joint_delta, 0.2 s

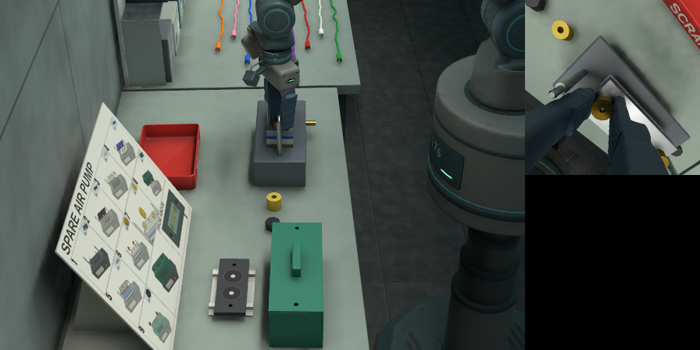R joints 14 31 116 -1 34 156, 500 -121 130, 0 -1 -100, 19 -98 1, 23. Torso joints 263. Camera 965 1348 1146, -22 -77 -60, -95 30 -2

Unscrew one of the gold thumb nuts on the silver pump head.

R498504491502509295477
